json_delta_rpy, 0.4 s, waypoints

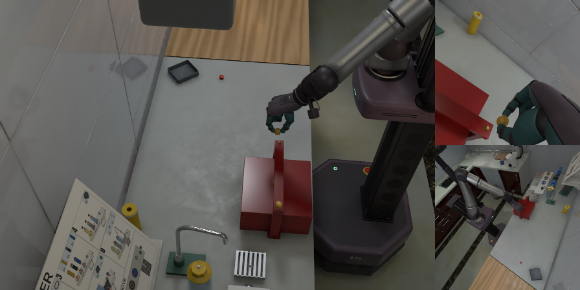R 409 288 222, 0 -1 -100, 100 0 0, 6, tips 15 32 124, 16 60 125, 6 45 63, -10 43 56, -22 42 51. Base. Camera 478 1331 1363, 7 -64 -76, -99 -11 0

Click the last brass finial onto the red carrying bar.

{"arm": {"position": {"x": -9.0, "y": 9.1, "z": -16.0}, "rotation": {"roll": 0.1, "pitch": 0.2, "yaw": 0.1}, "grip": 0.00, "thumb": {"thumb_x": 1.1, "thumb_y": 10.4, "thumb_z": -2.9}, "index": {"index_x": 1.2, "index_y": -10.0, "index_z": -3.2}, "middle": {"middle_x": -0.1, "middle_y": 0.1, "middle_z": 0.0}, "ring": {"ring_x": -0.1, "ring_y": 0.3, "ring_z": -0.2}, "little": {"little_x": 0.4, "little_y": 0.0, "little_z": 0.0}}, "base": {"forward": 0.2, "left": -0.5, "turn_left": 0.0}}
